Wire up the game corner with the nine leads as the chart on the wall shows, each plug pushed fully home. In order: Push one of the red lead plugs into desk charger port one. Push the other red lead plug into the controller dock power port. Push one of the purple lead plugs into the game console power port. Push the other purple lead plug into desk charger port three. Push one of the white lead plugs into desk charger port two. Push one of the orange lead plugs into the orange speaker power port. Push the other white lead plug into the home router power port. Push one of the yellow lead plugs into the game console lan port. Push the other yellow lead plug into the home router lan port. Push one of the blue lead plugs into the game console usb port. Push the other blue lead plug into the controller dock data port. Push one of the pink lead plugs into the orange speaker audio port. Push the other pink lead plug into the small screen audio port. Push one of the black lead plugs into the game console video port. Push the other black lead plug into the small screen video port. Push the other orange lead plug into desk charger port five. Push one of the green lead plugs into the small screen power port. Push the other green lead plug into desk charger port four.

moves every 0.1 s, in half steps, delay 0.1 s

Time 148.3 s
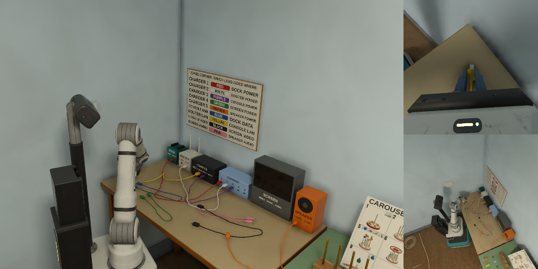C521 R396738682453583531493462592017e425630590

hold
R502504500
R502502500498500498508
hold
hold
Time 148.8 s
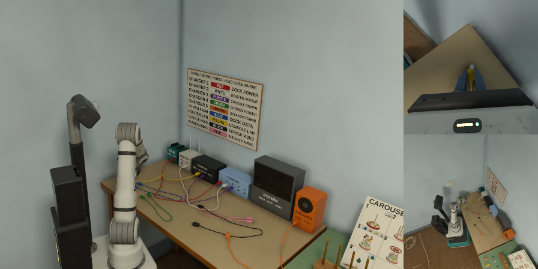C521 R396738682454583530493462592017e425630590

R500500500
R500498500498500500500
R500500500486500500500
R504502500474500499500
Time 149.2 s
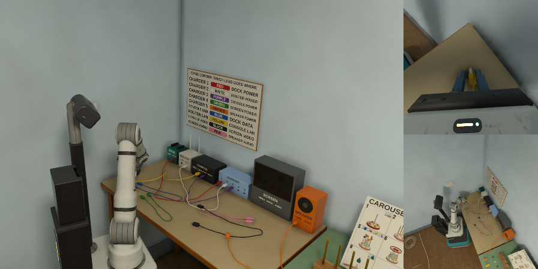C521 R396738681454584529493464593025e425631591

R506504501466500498500
R506506499466500498500
R506510499466500498500
R506510499468500498500
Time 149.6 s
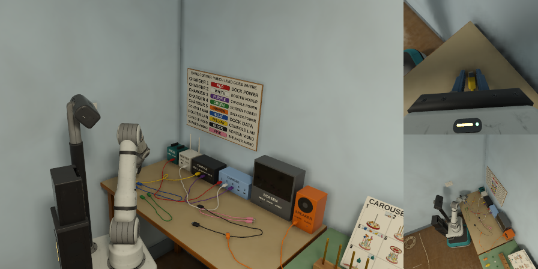C521 R397739681455589508493487599025e425635600

R504506500478500497500
hold
hold
hold
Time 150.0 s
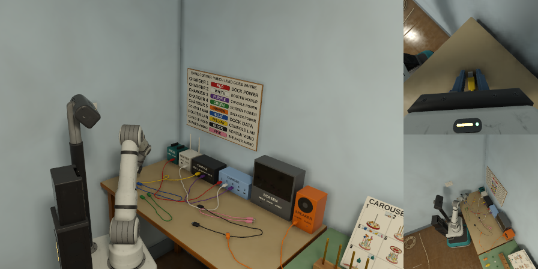C521 R398740681457590497493500600025e425637604

R506498499500492500503
R516494500500486500500
R528496503
R534502504500496500500
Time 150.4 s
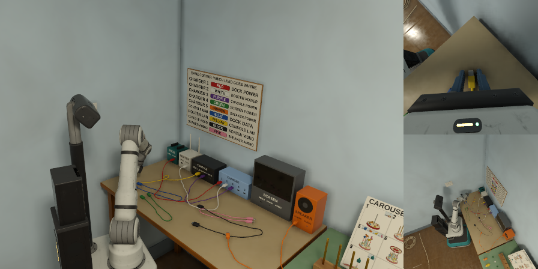C521 R400739681457590494487500599028e426638605

R526506501
R510508501
hold
hold
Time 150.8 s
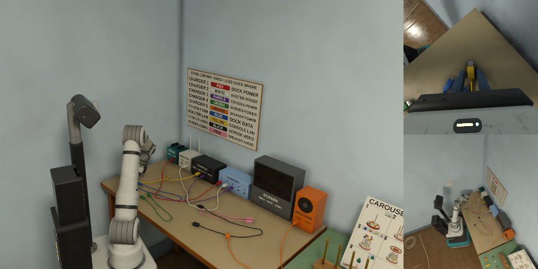C521 R405740682457590494486500599028e428638605

hold
R500504500500500500480
hold
hold
hold
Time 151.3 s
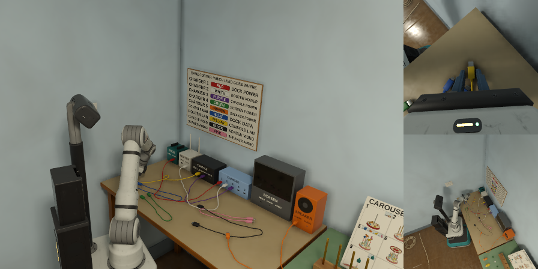C521 R405740682457590493486501599016e428638605

hold
hold
hold
hold
R507474511502516500500
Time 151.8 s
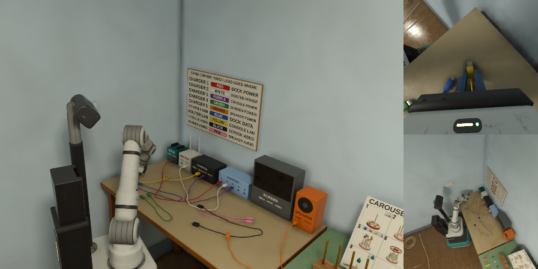C521 R405740682457590493486501599015e428639606

R518444520502534500500
R531426528500550500500
R538430535500560500500
R544444539500564500500
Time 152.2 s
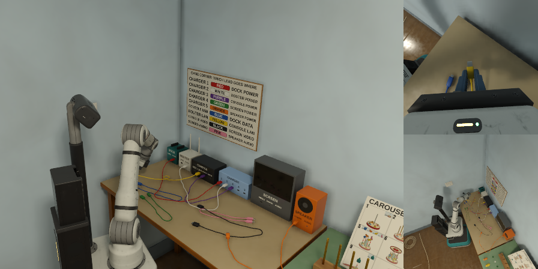C521 R410727688457590508519500598015e429634598

R546456539500564502500
R546470541500566502500
R546478539500566500500
R546486536500566498500
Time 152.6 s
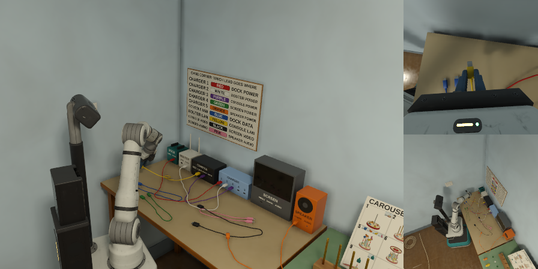C521 R420720696465590527562501578015e431632594

R548492538500566500500
R548496536500564500500
R548498536500564500500
R548500534500566500500
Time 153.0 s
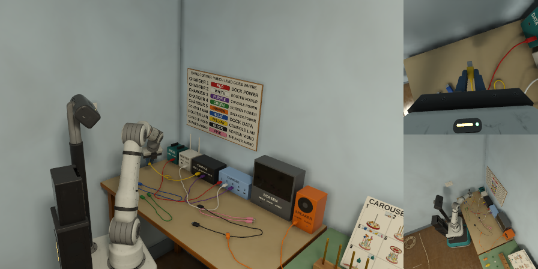C521 R430719704482590540591501541015e431632594

R550500534500566500500
R550500534500566500500
R549500532500566500500
R549498532500566500500
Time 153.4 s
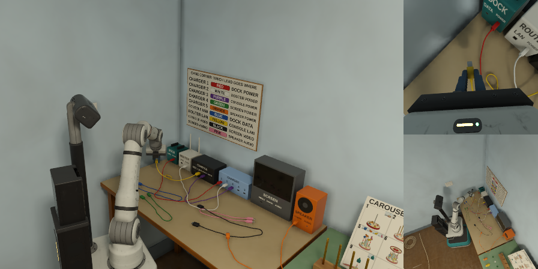C521 R441719711502590543600501494015e431634598

R551500532500566500500
R552506534500566500500
R554512534500566500500
R556526537500560500500
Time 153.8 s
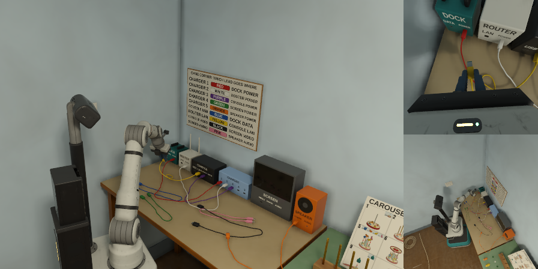C521 R452720718522590537586501448015e431639607

R556538537500552500500
R548552534500532500500
R537558528500512498500
R529546526500502498500
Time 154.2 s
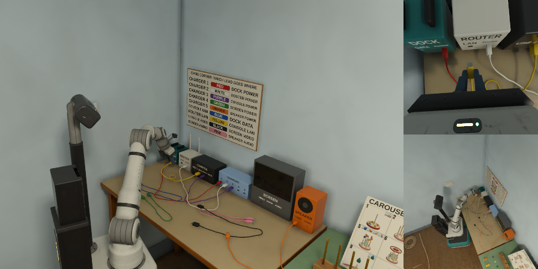C521 R462730725531590530570500429015e434649618

R524528523
R516512516
R509504507
hold
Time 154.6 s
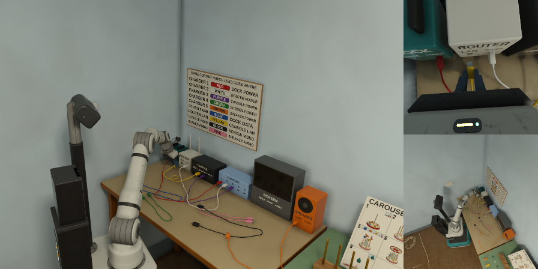C521 R466734729531590530570500429015e436653622

R500500500
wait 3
R502498500
R506494503
R507494505
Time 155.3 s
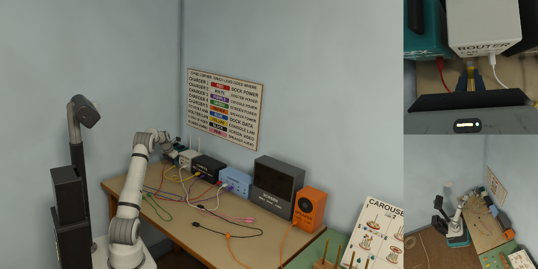C521 R466734729531590530570500429015e436653622

R509498505
R509500507
R509498509
R507498509
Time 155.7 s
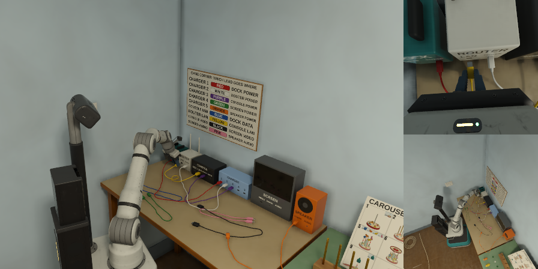C521 R468734730531590530570500429015e437654624

R507500507
R507500507
R509500509
R511502509
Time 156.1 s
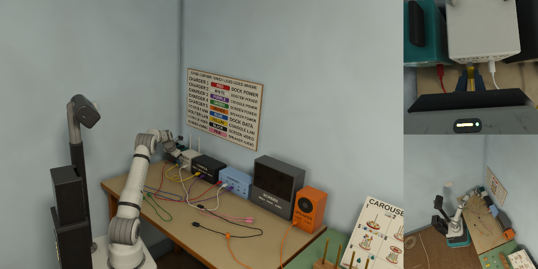C521 R469733732531590530570500429015e438656625

R511502511
R511502511
R513502512
R515502514
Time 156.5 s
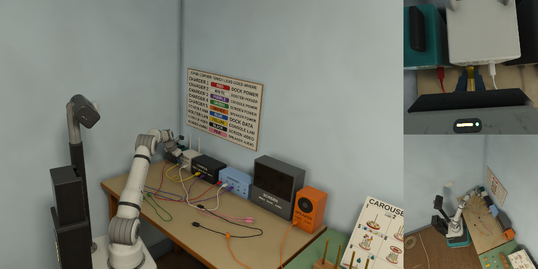C521 R471733733531591530570500428015e439658626

R516502516
R515502514
hold
hold
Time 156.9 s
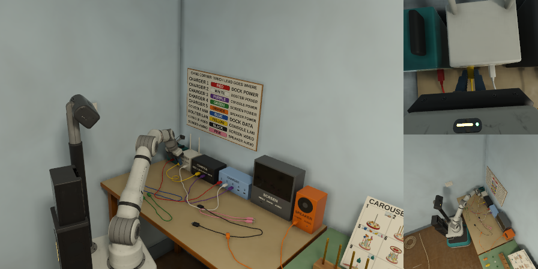C521 R471733734530591529570499428015e439659627

R502502502502500498500
hold
hold
hold
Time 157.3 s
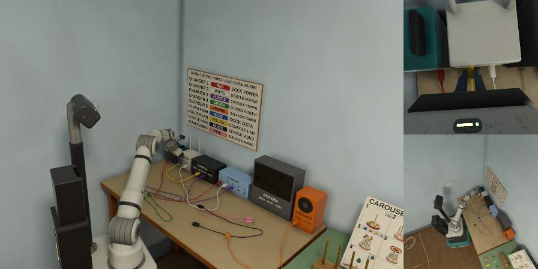C521 R471733734530591529570500428015e439658627

hold
hold
R502502500504500498500
R500502498
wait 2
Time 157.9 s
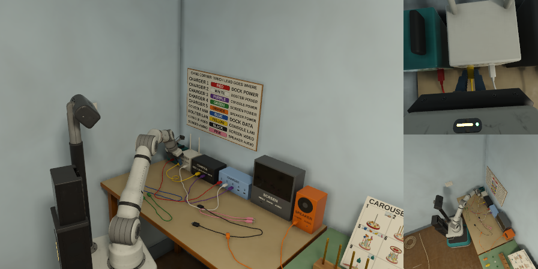C521 R471733734531590531570501429015e439657626

R498502498498500500510
R498502498498500500509
hold
R500500500
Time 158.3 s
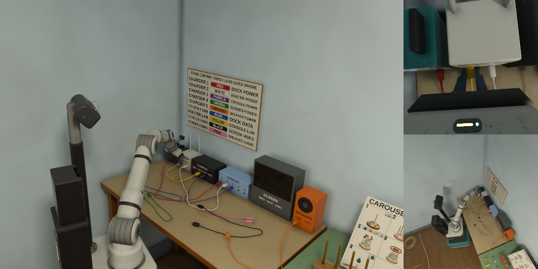C521 R471734733531590530570500429024e439657626

R498494498
R489472489500498500500
R475450475500494500504
R459446457502476500500
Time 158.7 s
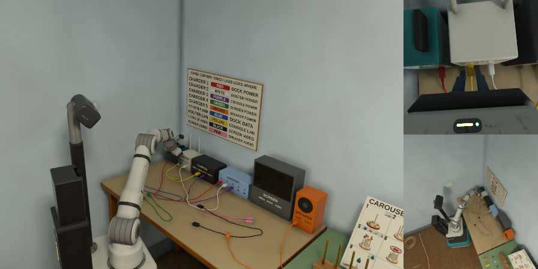C521 R469728731530590531571500430024e437653622

R446462445502458500500
R443480439500444500500
R443494439498436500500
R445500439500434498500
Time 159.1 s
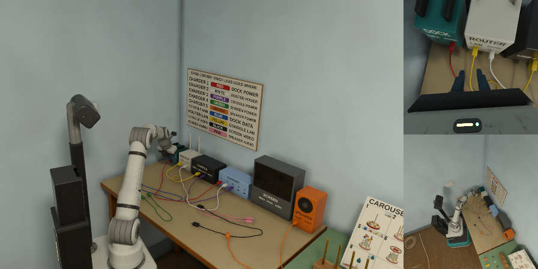C521 R457723719517590540592500461028e435640607

R445500439500436498500
R443500439500436500500
R445502439498434500500
R445500437500434500500
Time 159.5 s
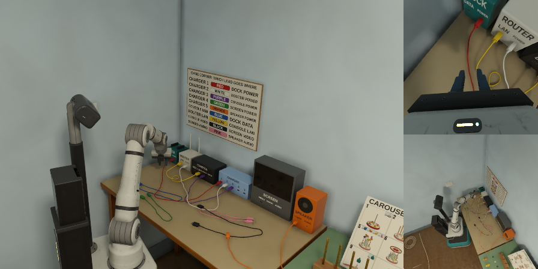C521 R445723706497590544600499508028e433633595

R445502437500434500500
R445502435500434500500
R443502435498434500500
R443500435498434500500
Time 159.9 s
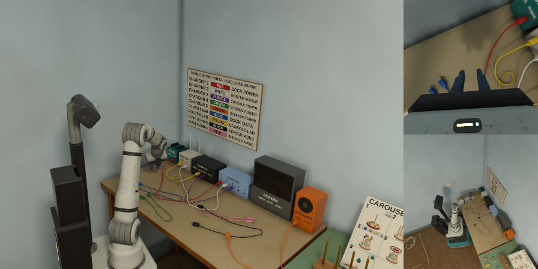C521 R434724692478590538585499553028e432629587

R445504435500434498500
R447520436500436500500
R453536440498442500500
R470546462498462500500
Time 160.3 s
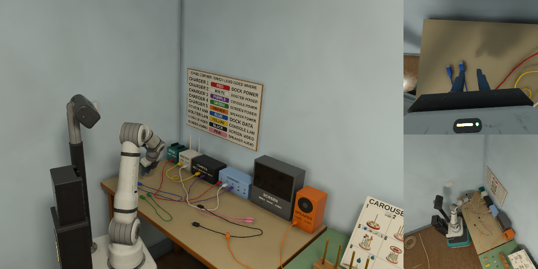C521 R423728679464590525553498585028e431628584

R488546484500482500500
R498532496
R500514500
R500502500
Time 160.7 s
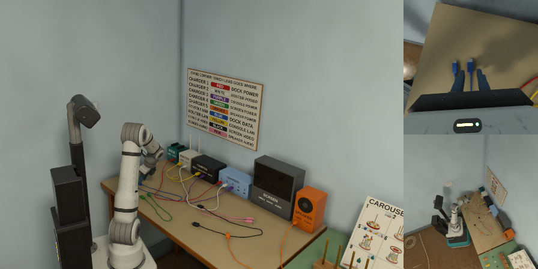C521 R421734677462590522546498589028e432629587

hold
hold
R494506503498508500500
R487514507498514502500
R487522507498510502500
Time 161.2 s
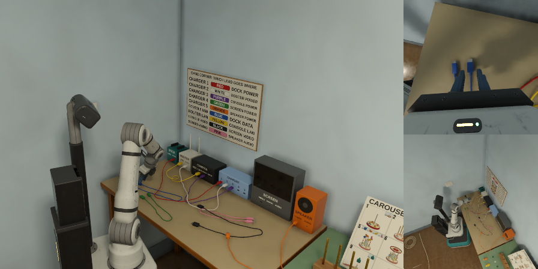C521 R420735677463590522549499587028e431629588

R493526505
R496522504
R498514502
hold
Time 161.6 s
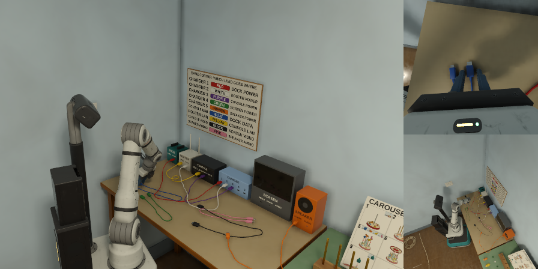C521 R418740678462590523552500586028e431631591

R500504500500500498480
hold
hold
R502504502500500500500
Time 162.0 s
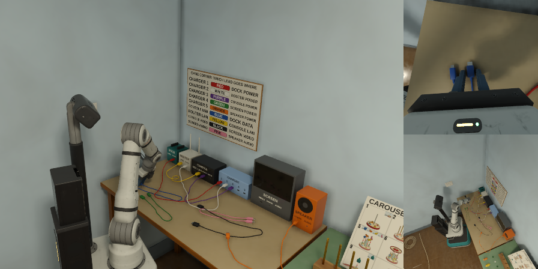C521 R418740678463590523552500586017e431631590

hold
hold
hold
hold
R507472505500508500500
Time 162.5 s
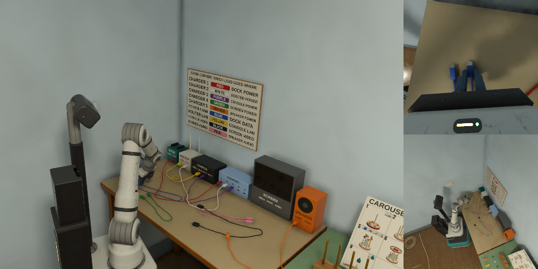C521 R418740678463590523551500586016e431631590

R517436510500516500500
R525404511500522500500
R531396512500528500500
R544404519500542500500
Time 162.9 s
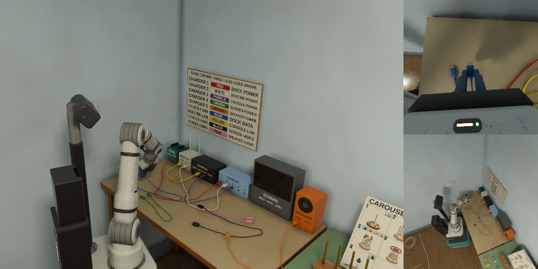C521 R423723680467590528564500577016e430627581

R560420523500554500500
R571448528500562500500
R575472527500566500500
R575496527500568500500
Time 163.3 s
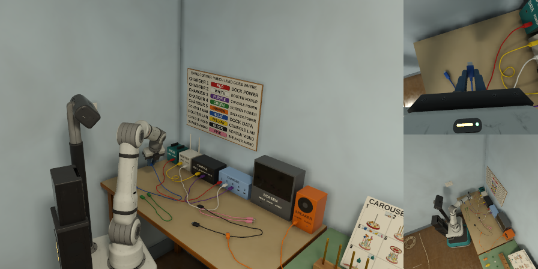C521 R437711686481590539591500542016e431626576

R578508525500568500500
R578514525500568500500
R578516523500568500500
R578516523500568500500
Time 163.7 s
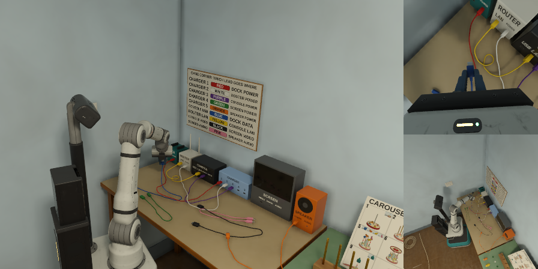C521 R454713691502590543600500494016e433627580

R578518523500568498500
R578522523500568498500
R580528521500568500500
R578538523500560500500
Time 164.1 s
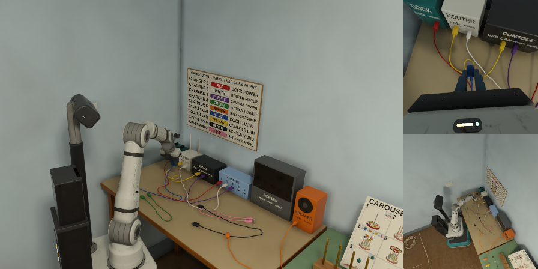C521 R471717696523590537585500447016e436630589

R573548527500548500500
R558558525500528500500
R544562523500512500500
R534548522
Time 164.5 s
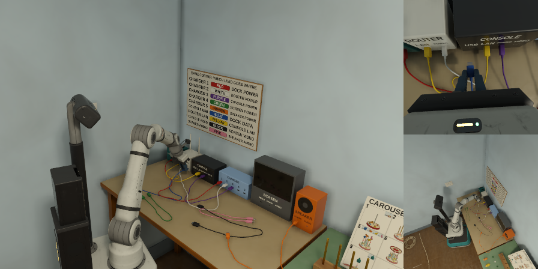C521 R483729701531590530570500429016e441637601

R530530522
R518512516
R507504507
R502500502
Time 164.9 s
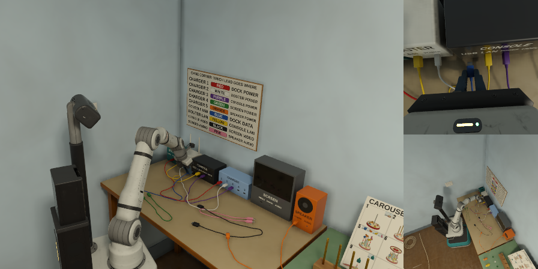C521 R488733704531590530570500429016e444640605

hold
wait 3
R504498500
R508496503
R509498505
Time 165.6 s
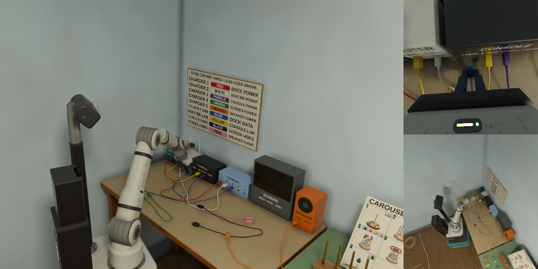C521 R488733705531590531570500429016e444641606

R507500507
R507500507
R507498509
R509498509
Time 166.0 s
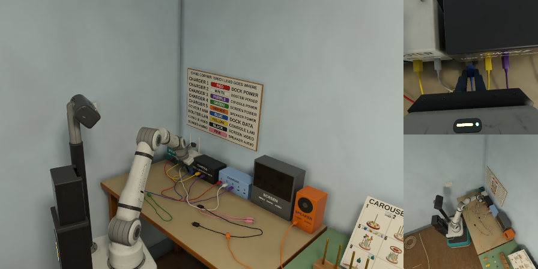C521 R490733706531590530570500429016e445642607

R509498507500500498500
R509500507
R509500509
R511500511
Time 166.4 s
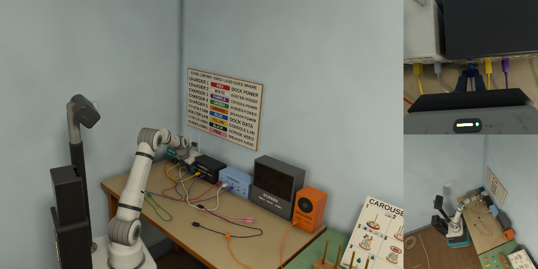C521 R491733707531590530570500429016e446643608

R513500514
R516500516
R515500514
hold
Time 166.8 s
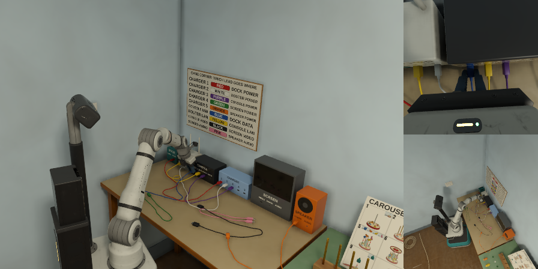C521 R492733708530591529570499429016e446644609

hold
R509500509
R506500505
R502500500
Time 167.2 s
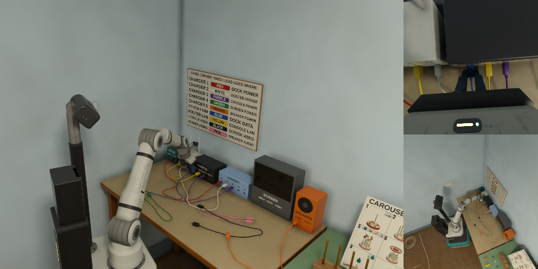C521 R492733708531590530570500429016e446644609

R498500498
R496498498
hold
hold
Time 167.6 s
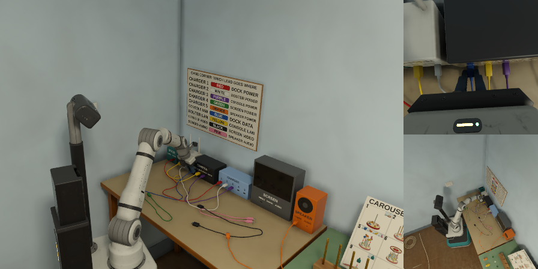C521 R492733708532590531570500429016e446643608

R500498500500500500500
hold
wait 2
R500498500500500500510
R498498500500500500509
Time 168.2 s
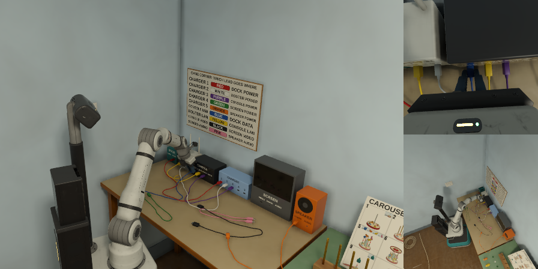C521 R492733708531590530570500429016e446643609

hold
hold
R500500498
R489480489
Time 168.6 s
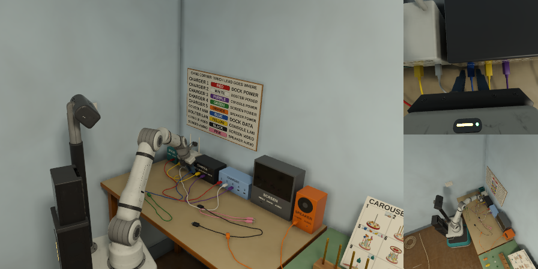C521 R492733708531590530570500429025e446643608

R474456477500498500500
R452446466500482500500
R434456460500464500500
R420474459500450500500
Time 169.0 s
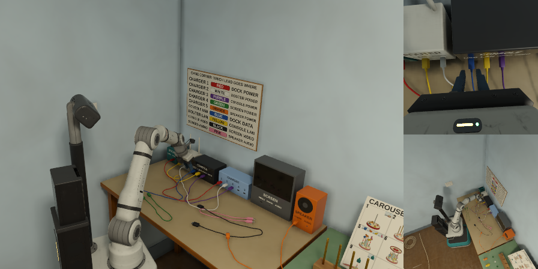C521 R485725703529590533576500435025e441636598

R412490460500440500500
R412500460500436500500
R412502460500436500500
R410502457500436500500
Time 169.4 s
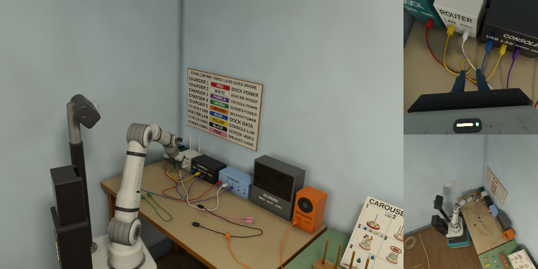C521 R466722694513590542596499473025e436629586

R410502457498434500500
R410500457498434502500
R410500457498436502500
R410500455500436500500
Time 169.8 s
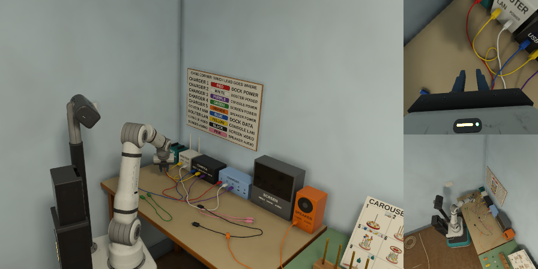C521 R448722685492590543598499520025e432626578

R409502453500434500500
R411502454498434502500
R411502454498434502500
R417516454500438502500
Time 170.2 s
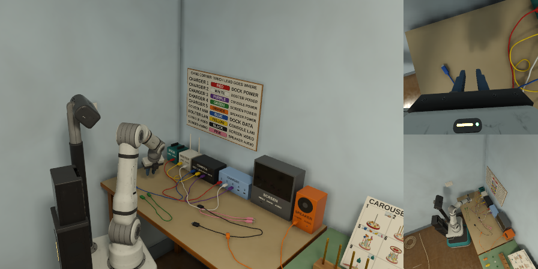C521 R429723675474590534578499562025e430625573

R422532459500444500500
R449546472498460500500
R477548487
R494534495500494502500
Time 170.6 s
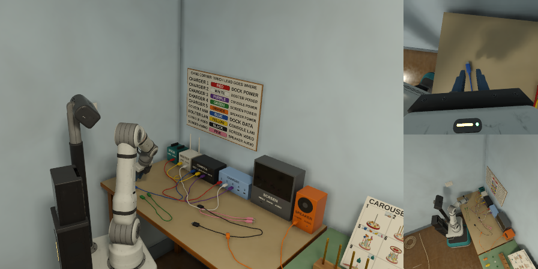C521 R415730668464590523552499585025e429626577

R498516500
R500504500500500500500
hold
hold
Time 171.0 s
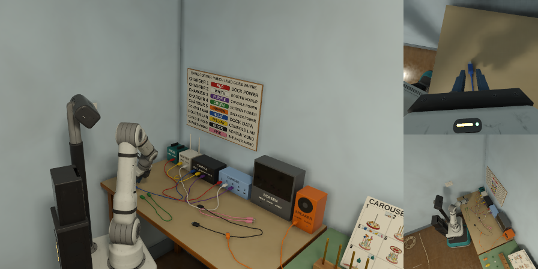C521 R415733668463590523551500586025e429626578

hold
R496512504500498500500
R489522505500494500500
R489530505
